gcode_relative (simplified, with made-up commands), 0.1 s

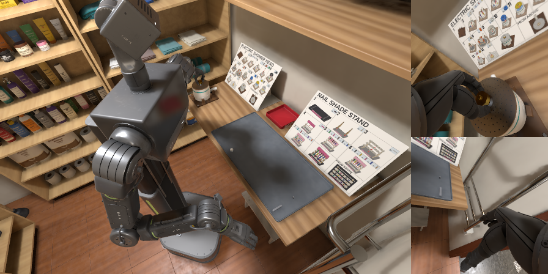R 380 -200 138, 0 0 -100, 100 0 0, 81, tips 13 -10 103, 18 89 104, 3 90 105, -11 90 102, -24 88 86. L -47 691 146, -1 -2 -100, -48 -88 2, 28, tips 12 -19 105, 20 -60 105, 5 -60 105, -8 -34 48, -18 -34 43. Base. Camera 399 -406 925, -26 60 -75, 96 27 -11

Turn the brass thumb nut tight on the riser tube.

T2 G91 G1 X0.0 Y0.6 Z0.1 A-0.4 B0.2 C11.5 S28.2
